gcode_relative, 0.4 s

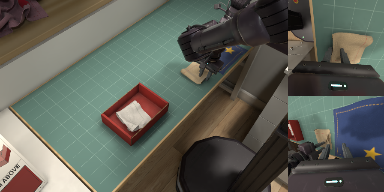R 379 -223 93, 6 53 -85, 4 -85 -53, 40. L 325 -75 13, 5 0 -100, 100 0 5, 27. Base. Camera -25 783 979, 39 -47 -79, -74 -67 3

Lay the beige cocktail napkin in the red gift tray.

T2 G91 G1 X4.7 Y0.2 Z0.5 A0.1 B-1.2 C0.0 S14.5
